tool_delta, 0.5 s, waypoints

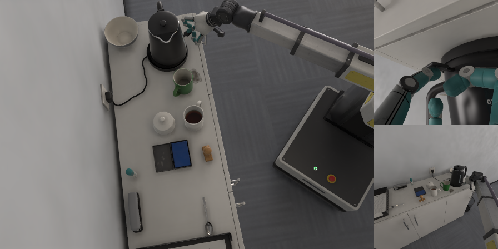R -43 1222 815, -60 77 19, -63 -32 -71, 10, tips 0 0 147, 17 10 108, -17 10 109. Camera 1279, -4 95 30, 100 4 0

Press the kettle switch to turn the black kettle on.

R504497507503505500500t500500500i500500501m500500500
